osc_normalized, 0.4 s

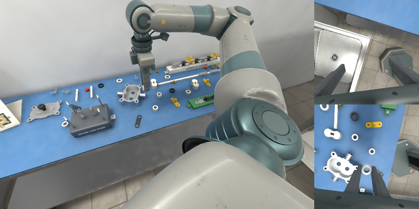R 449 -315 158, 0 0 -100, -90 43 0, 27. L 451 475 306, 0 0 -100, 0 -100 0, 128. Base. Head -44 49. Camera 110 -54 530, 46 -45 -76, -70 -72 0

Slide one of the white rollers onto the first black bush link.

[-0.375, -0.623, -0.077, 0.000, 0.000, 0.000, 1.00, -0.001, -0.002, 0.001, 0.000, 0.000, 0.000, -1.00, 0.000, 0.000, 0.000, 0.000, 0.000]
